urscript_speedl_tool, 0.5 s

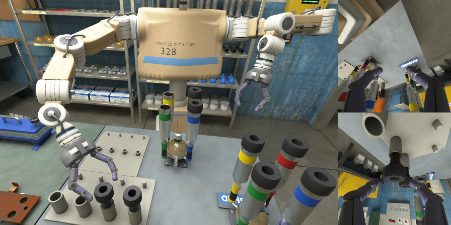R -179 455 320, 56 71 -43, 61 0 80, 65, tips 0 -41 146, 0 41 147. L 326 357 623, -21 94 -28, 79 0 -61, 54, tips 0 36 146, 0 -35 147. Base. Camera 1357, 1 54 84, 100 -3 0

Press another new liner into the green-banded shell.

speedl(in_tool([0.025, 0.000, 0.026, 0.00, 0.00, 0.00]), a=5) # right
rq_move(159) # right
set_thumb([0.000, 0.014, 0.000]) # right
set_index([0.000, -0.012, 0.000]) # right
speedl(in_tool([0.000, 0.000, 0.000, 0.00, 0.00, 0.00]), a=5) # left
rq_move(145) # left
set_thumb([0.000, 0.000, 0.000]) # left
set_index([0.000, 0.000, 0.000]) # left
set_base([0.000, 0.000, 0.000])
